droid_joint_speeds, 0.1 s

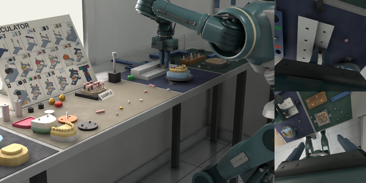R joints 143 39 -103 109 -45 97 -111, 325 -135 291, 0 0 -100, 0 -100 0, 110. L joints 109 22 -116 93 -73 71 -18, 474 83 31, 0 0 -100, -99 -14 0, 13. Torso joints 273. Base. Camera -822 1534 553, 67 -67 -31, -70 -71 0

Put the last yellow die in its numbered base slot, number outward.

[0.00, -0.01, 0.00, 0.00, 0.00, 0.00, 0.00, 0.00, 0.02, 0.01, 0.01, 0.01, 0.01, 0.02, 0.00, 0.93, 0.000, 0.000, 0.000, 0.00]
